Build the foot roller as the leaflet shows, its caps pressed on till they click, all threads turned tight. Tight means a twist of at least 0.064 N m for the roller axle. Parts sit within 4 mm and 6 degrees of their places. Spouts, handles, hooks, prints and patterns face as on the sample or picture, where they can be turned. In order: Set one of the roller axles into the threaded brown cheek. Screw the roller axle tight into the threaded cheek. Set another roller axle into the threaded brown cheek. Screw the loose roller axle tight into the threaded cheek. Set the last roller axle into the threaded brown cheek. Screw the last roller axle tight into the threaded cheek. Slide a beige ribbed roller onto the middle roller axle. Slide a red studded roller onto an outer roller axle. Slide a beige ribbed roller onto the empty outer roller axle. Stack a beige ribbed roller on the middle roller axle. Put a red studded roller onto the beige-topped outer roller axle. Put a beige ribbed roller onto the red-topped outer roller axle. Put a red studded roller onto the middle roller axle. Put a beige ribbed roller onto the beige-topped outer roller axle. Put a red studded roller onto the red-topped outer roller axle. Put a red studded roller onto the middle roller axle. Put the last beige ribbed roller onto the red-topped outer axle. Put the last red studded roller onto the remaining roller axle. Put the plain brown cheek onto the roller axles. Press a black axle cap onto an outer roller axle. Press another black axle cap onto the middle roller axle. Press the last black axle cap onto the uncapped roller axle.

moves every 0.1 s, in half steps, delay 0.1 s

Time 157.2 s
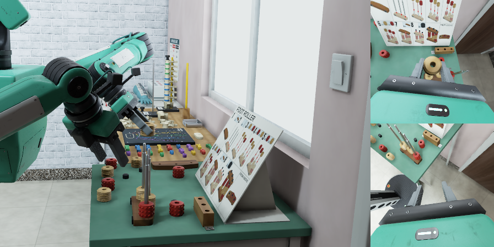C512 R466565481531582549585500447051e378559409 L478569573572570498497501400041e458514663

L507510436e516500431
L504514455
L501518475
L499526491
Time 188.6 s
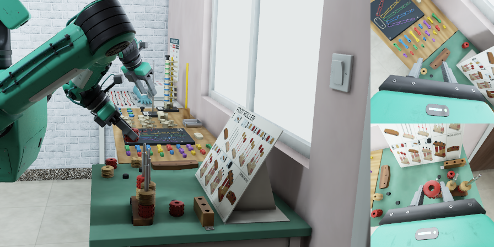C512 R468573575570570514520500402042e459495488 L469555671538582543576499435051e394514723

R509486486
R502496494500502500500
hold
hold
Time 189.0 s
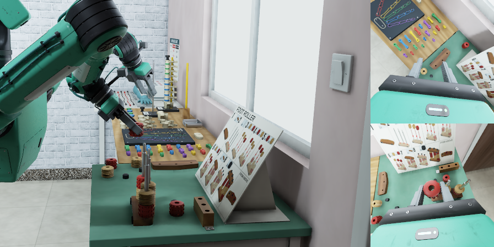C512 R471569571571569511515500401042e456494484 L469555671538582543576499435051e394514723

hold
R511502483
R526506465
R539508449
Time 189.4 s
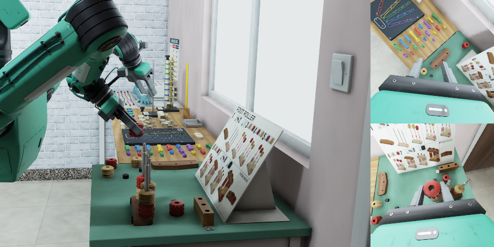C512 R471569571571569511515500401042e456494483 L469555671538582543576499435051e394514723

R540510445e488526431
R532514456e490520449
R519518473
R507524488
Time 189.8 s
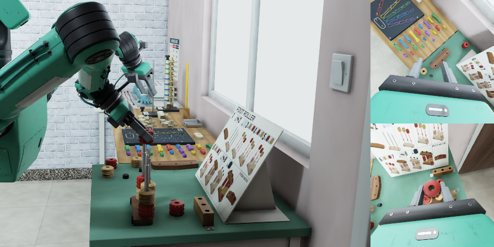C512 R480572561571569511515501401042e454499470 L469555670538582543576499435051e394514723

R502532494
R499546497
R496562499e531534520
R496578499e536544524
